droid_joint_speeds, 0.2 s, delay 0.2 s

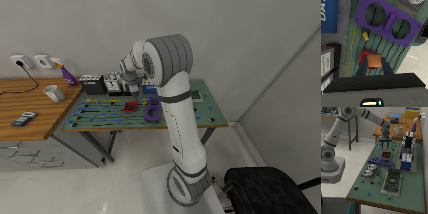R joints -18 23 97 0 60 -83, 565 165 112, 0 1 -100, -98 -18 -1, 39. Torso joints 408. Camera 2 131 590, 67 -17 -72, -24 -97 0

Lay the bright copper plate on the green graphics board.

[0.46, -0.01, 0.01, -0.01, 0.01, -0.24, 0.73, 0.000]
